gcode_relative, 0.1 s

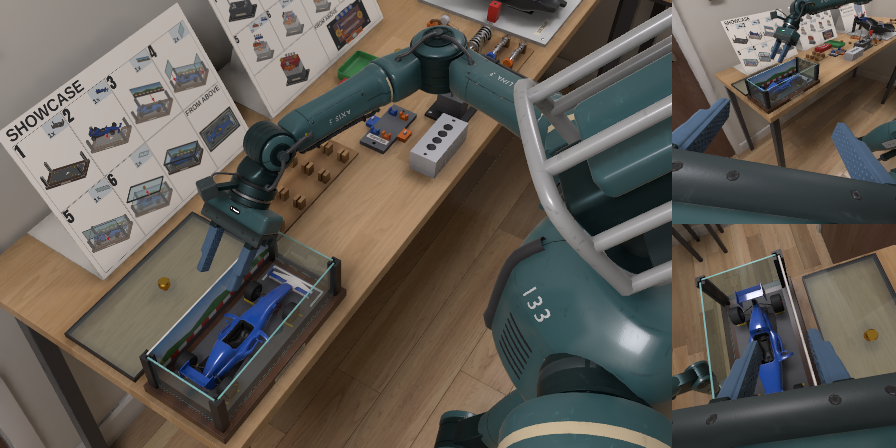R 555 -85 146, 26 58 -77, 91 -41 -1, 50. L 266 365 282, 47 -84 -26, -87 -40 -30, 110. Base. Camera 207 585 1109, 16 -63 -76, -97 -23 -1

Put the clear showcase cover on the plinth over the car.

T1 G91 G1 X19.8 Y-12.2 Z-0.2 A0.2 B0.0 C-1.2 S50.4
